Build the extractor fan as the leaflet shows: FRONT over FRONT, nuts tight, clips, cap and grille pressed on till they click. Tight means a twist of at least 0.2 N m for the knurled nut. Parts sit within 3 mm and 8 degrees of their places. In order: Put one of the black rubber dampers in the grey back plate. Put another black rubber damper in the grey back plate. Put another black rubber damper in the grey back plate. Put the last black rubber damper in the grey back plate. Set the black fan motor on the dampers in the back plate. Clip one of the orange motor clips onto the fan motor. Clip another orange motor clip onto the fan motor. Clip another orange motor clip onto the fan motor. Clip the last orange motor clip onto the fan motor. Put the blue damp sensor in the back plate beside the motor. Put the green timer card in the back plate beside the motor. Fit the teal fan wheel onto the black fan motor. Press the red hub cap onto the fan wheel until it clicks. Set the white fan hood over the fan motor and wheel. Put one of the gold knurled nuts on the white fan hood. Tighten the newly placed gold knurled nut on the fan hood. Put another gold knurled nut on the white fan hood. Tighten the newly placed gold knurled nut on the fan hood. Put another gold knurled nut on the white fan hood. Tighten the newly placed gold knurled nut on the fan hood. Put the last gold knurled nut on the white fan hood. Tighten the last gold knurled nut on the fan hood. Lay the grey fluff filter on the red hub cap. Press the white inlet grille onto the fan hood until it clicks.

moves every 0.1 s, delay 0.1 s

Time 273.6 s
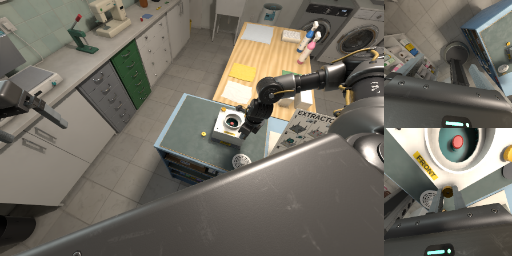C558 R568663335500600500575500566023e620562329 L404578294500600500595500532110e363503249 E480558

R500499500500561500500e500500500
R500499500500561500500
R500499500500560500500
R499499500500561500500
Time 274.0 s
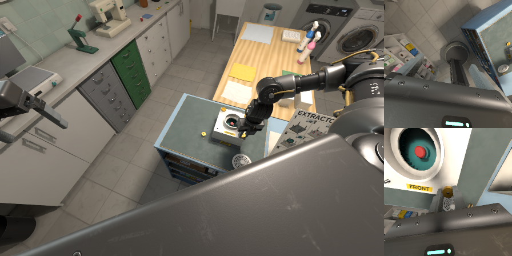C558 R568663335500600500600500493023e621563329 L404579294500600500595500532110e363503249 E480558

R499499500500561500500e500502500
R499499500500561500500
R499499500500561500500
R499499500500561500500e502501499
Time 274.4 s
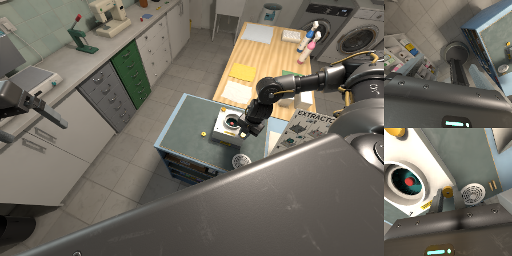C558 R568663335500600500565500424023e621564328 L404578294500600500595500532110e362503249 E480558

R500499500500561500500
R500499500500557500500e501498500
R500499500500540500500
hold
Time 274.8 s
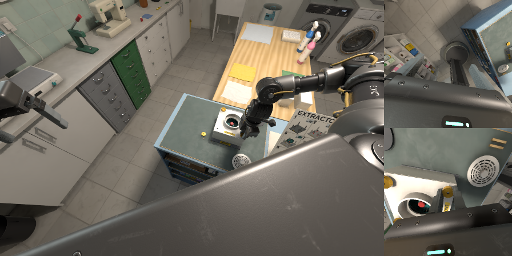C558 R568663335500600500494500400023e621564328 L404579294500600500595500532110e362503249 E480558

hold
hold
R499499500500509500500
R499499500500515500500
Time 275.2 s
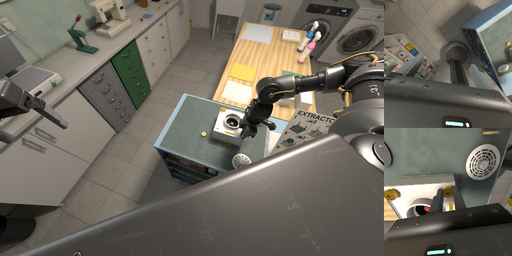C558 R568663335500600500479500402024e621564328 L404579294500600500595500532110e362503249 E480558

R500499500500515500500
hold
hold
hold
